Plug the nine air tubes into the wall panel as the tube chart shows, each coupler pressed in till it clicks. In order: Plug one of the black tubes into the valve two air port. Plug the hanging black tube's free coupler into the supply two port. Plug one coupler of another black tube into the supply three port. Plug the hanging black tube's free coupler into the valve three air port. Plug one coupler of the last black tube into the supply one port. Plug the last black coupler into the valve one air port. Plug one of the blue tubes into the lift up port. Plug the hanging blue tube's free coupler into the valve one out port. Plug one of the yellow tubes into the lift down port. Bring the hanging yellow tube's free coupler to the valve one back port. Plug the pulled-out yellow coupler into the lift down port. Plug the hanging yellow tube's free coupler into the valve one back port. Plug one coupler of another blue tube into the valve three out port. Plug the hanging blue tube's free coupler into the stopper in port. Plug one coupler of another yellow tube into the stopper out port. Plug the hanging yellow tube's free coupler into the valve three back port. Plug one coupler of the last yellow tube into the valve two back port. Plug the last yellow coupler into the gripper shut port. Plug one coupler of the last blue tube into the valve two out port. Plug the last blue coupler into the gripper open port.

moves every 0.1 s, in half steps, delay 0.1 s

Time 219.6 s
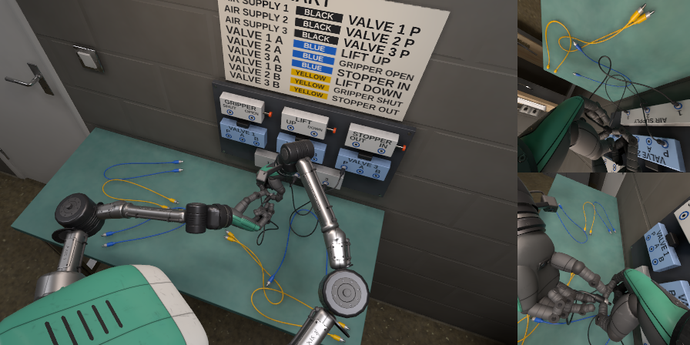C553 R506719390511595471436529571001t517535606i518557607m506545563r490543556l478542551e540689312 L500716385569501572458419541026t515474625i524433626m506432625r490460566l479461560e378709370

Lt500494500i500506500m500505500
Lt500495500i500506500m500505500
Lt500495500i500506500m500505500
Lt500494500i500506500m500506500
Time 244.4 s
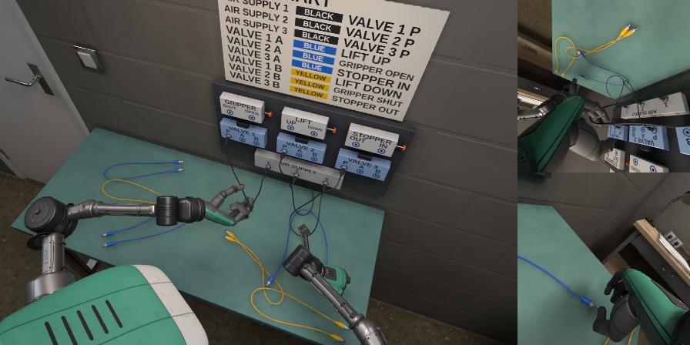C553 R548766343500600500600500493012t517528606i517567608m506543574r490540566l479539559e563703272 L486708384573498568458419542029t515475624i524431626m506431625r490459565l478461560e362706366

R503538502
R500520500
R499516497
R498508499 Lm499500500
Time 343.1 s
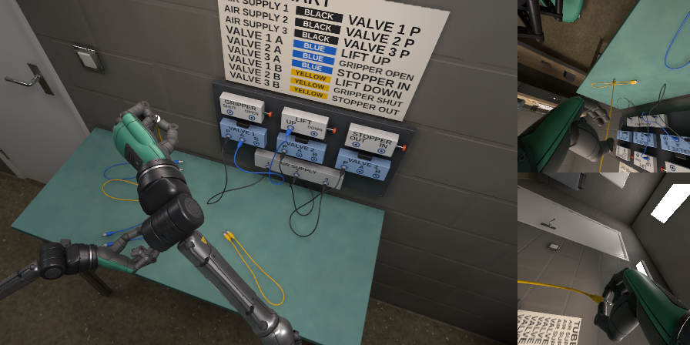C553 R456607361522516596408471527002t519534606i519557607m507545563r490543557l478542551e513658264 L428708353573497568458419542029t515475624i524431625m506431625r490460566l478461560e317706285

hold
hold
hold
hold
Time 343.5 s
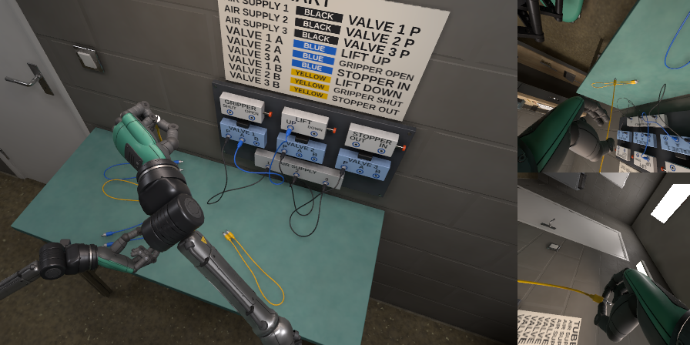C553 R456607361522516596408471527002t519534606i519557607m507545563r490543557l478542551e513658264 L428708353573497568458419542029t515475624i524431625m506431625r490460566l478461560e317706285

hold
hold
hold
hold
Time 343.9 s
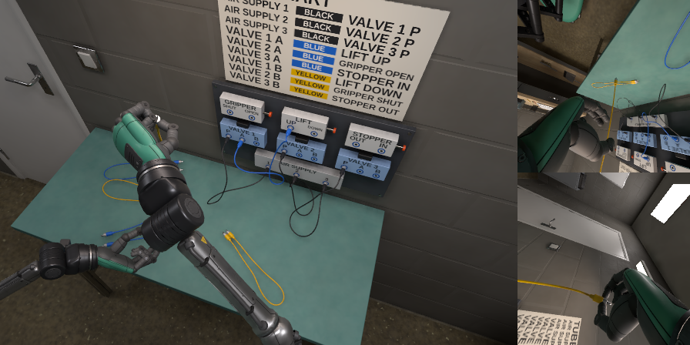C553 R456607361522516596408471527002t519534606i519557607m507545563r490543557l478542551e513658264 L428708353573497568458419542029t515475624i524431625m506431625r490460566l478461560e317706285

hold
hold
hold
hold
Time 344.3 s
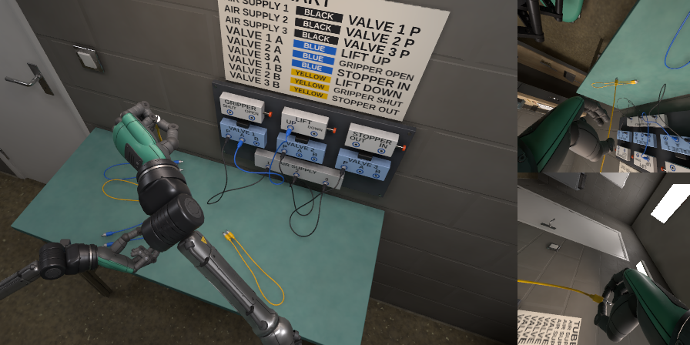C553 R456607361522516596408471527002t519534606i519557607m507545563r490543557l478542551e513658264 L428708353573497568458419542029t515475624i524431625m506431625r490460566l478461560e317706285

hold
hold
hold
hold
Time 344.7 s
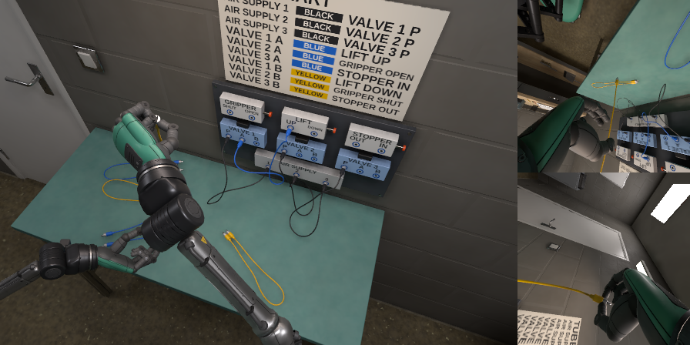C553 R456607361522516596408471527002t519534606i519557607m507545563r490543557l478542551e513658264 L428708353573497568458419542029t515475624i524431625m506431625r490460566l478461560e317706285

hold
hold
hold
hold
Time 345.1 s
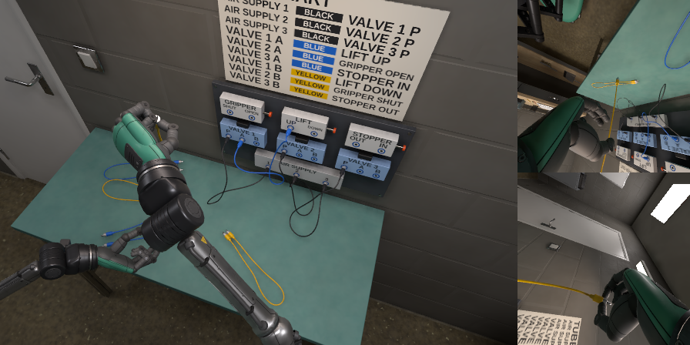C553 R456607361522516596408471527002t519534606i519557607m507545563r490543557l478542551e513658264 L428708353573497568458419542029t515475624i524431625m506431625r490460566l478461560e317706285

hold
hold
hold
R537498491500504500500
R574498479500510500500e549504472
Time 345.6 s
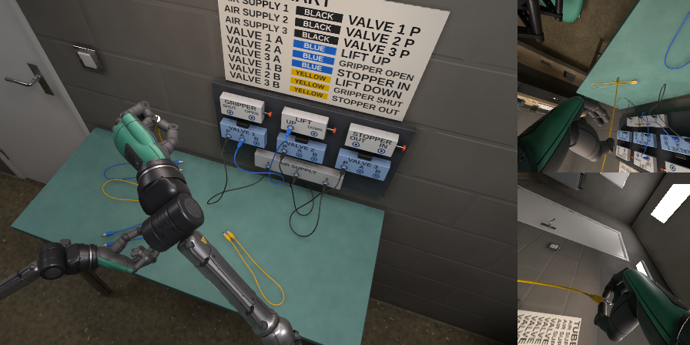C553 R456607360523516596408471527002t519534606i519557607m507545563r490543557l478542551e513658264 L428708353573497568458419542029t515475624i524431625m506431625r490460566l478461560e317706285

R592500472500512500500t500505498e559506464
R592500472500512500500t500506498i501494498e554510468
R590500475499510502500t500507497i501494497r500500499e550514471
R586500478499510502500t500508497i501493496e546514470
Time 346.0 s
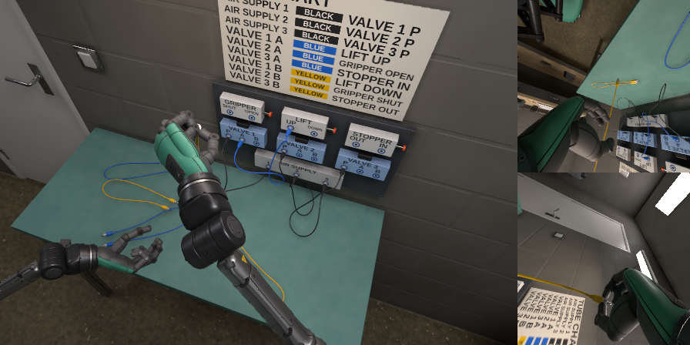C553 R476607355531516594411470534001t518534606i519557608m507545563r490543557l478542551e525659258 L429708353573497568458419542029t515475624i524431625m506431625r490460566l478461560e317706285

R587498476500512500500t500508496i501492495m500500499e543514471
R589498474500512500500t501507497i501493496e540514471
R589498474498512499500t501506497e537514469
R589500474498512499500t501504499i501496498e532514469
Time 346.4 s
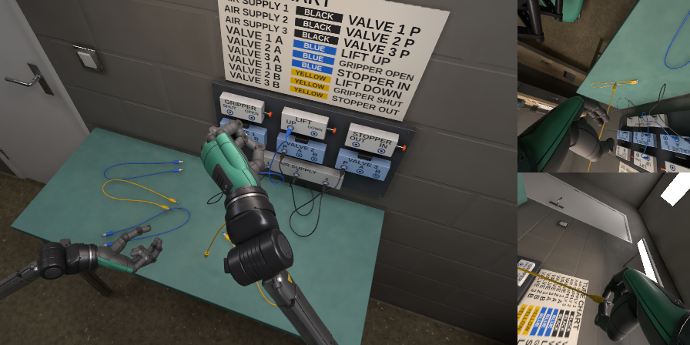C553 R495607349538516591414470541001t518534606i519557608m507545563r490543556l478542551e534663251 L428708353573497568458419542029t515475624i524431625m506431625r490460566l478461560e317706285

R587498476500512500500t500504498e531516470
R587500476499512502500m500500501e530516469
R587498476499512502500
R589498474500512500500
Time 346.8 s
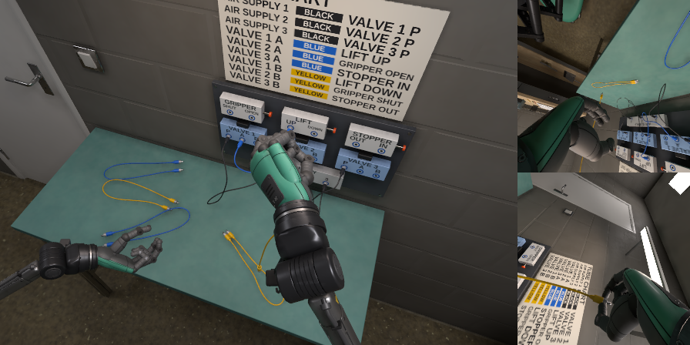C553 R514607344546516587418470549002t518534606i519557608m507545563r490543556l478542551e541666245 L429708353573497568458419542029t515475624i524431625m506431625r490460566l478461560e317706285

R589498474500512500500
R589500477500512500500
R589498477500512500500
R587500476498512499500e515510474
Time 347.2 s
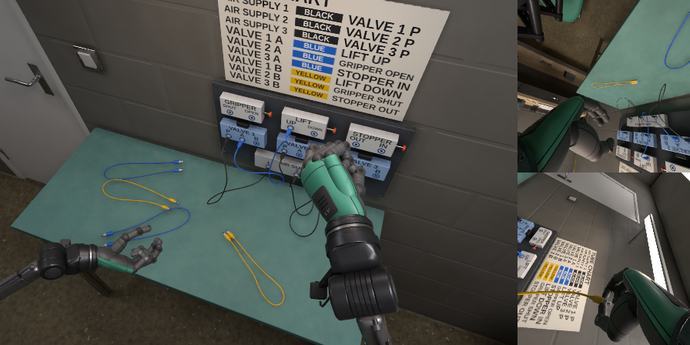C553 R533607338553516583423470556002t518534606i519557608m507545563r490543556l478542551e546670240 L429708353573497568458419542029t515475624i524431625m506431625r490460566l478461560e317706285

R586506475498510499500
R589514474500510500500
R590530475500512500500
R581548479500512500500
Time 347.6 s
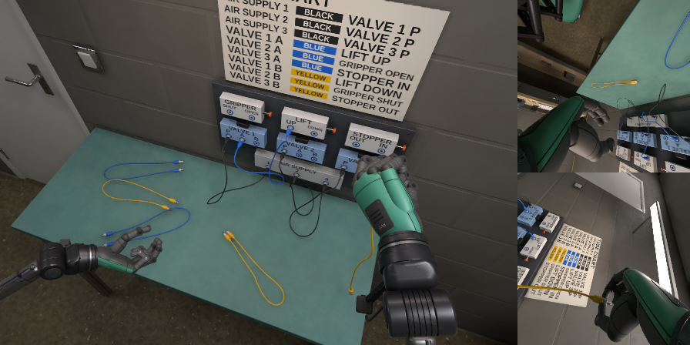C553 R553610333560516578427470562002t518534606i519557608m507545563r490543556l478542551e550674234 L428708353573497568458419542029t515475624i524431625m506431625r490460566l478461560e317706285

R544570488
R500588500e528550454
R466594509499502502500t501505498e521544457
R447592511495502504500t501506498i501495497e513532473
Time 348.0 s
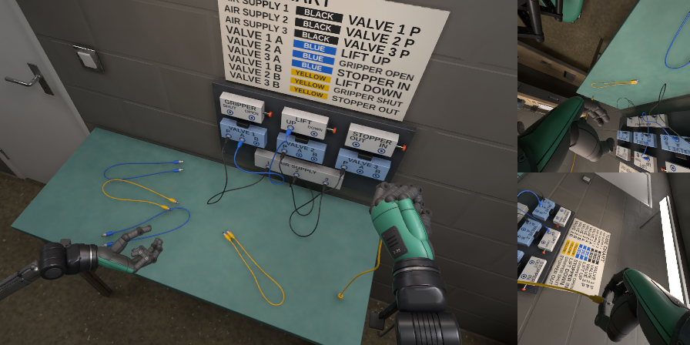C553 R559626331563516576430470565002t518534606i519557608m507545563r490543556l478542551e556684226 L429708353573497568458419542029t515475624i524431625m506431625r490460566l478461560e317706285

R438580514482500510500t501507497i501494496e504510498
R439566517471500515500t501508497i501493496e495490518
R439554517467502517500t501509496i501492495m500500499e489476531
R441552517466502519500t501507497i501493496
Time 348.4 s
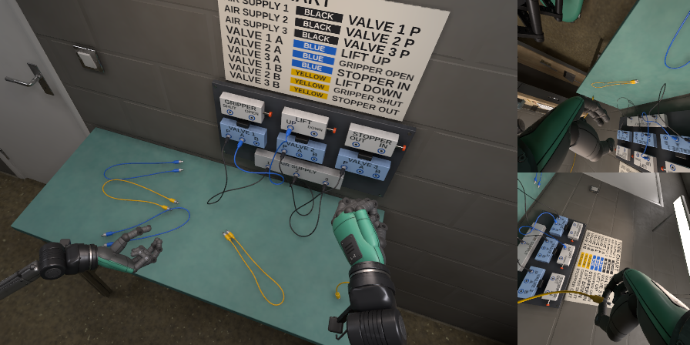C553 R547643334562531572433474569001t518535606i519557608m507545563r490543556l478542551e558687224 L429708353573497568458419542029t515475624i524431625m506431625r490460566l478461560e317706285

R442546515466502519500t501506497i501494497
R444548516466502519500t501505498
R444548516466502519500t501504498i501495497
R444548516465502518500i501496498
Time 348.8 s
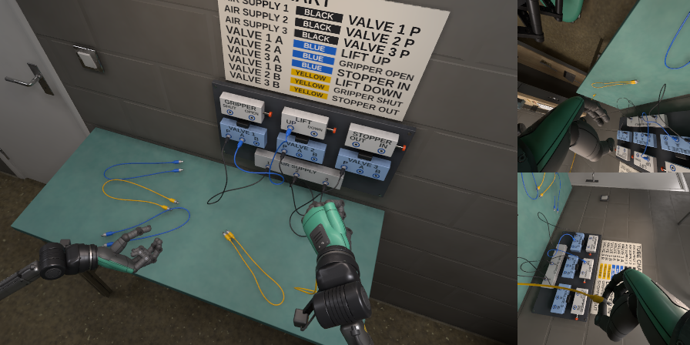C553 R534654337557556560437483575001t519534606i519557608m507545562r490543556l478542551e554682232 L429708353573497568458419542029t515475624i524431625m506431625r490460566l478461560e317706285

R447550515465502518500m500500501
R451554516466502519500e478482538
R462562514467502517500
R472566510467502517500 L504500498
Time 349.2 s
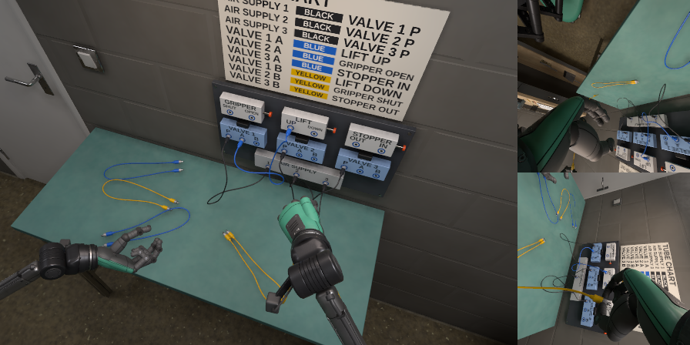C553 R524665340550574545439493579002t519534606i519557608m507545563r490543556l478542551e550678242 L428708353573497568458419542029t515475624i524431625m506431625r490460566l478461560e317706285

R476570511466502519500 L528502490
R477570514468502520500r500500501 L558504481
R479572515468502520500 L582506473500502500500
R480574513466502519500e486512532 L595506469e548520577
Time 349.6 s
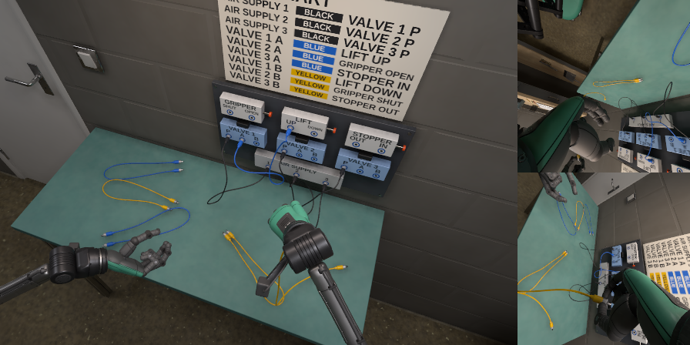C553 R517682342537590522440505580002t519534606i519557608m507545563r490543556l478542551e547679249 L437709351573497568458419542029t515475624i524431625m506431625r490460566l478461560e319707290

R478574512466502519500e485512533 L600506465e562512581
R478572512467502517500e483516537 L598504464
R478574512467502517500e482520538 L598504464
R478576512466502519500 L598506466
